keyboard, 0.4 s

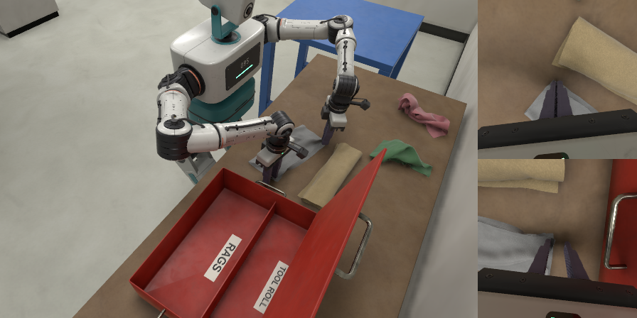R 112 885 670, -3 100 4, -69 1 -72, 32. L 329 882 842, -3 100 4, -2 4 -100, 2. Base. Camera 904, 0 76 65, 100 -1 0

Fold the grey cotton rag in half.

R> a5 r18 s4 z6 L> r8 k1 e1 z42
